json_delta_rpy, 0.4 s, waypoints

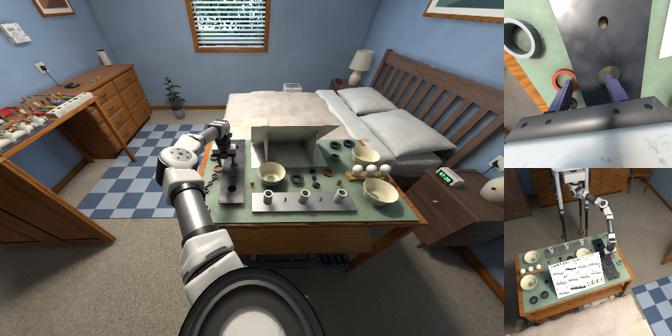R 895 132 44, 0 -1 -100, 1 -100 1, 58. Base. Head 0 45. Camera 252 0 660, 71 0 -71, 0 -100 0

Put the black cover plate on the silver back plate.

{"arm": {"position": {"x": -0.1, "y": -0.3, "z": -2.4}, "rotation": {"roll": 0.0, "pitch": -0.1, "yaw": 0.0}, "grip": 0.16}, "base": {"forward": 0.0, "left": -0.2, "turn_left": 0.0}}
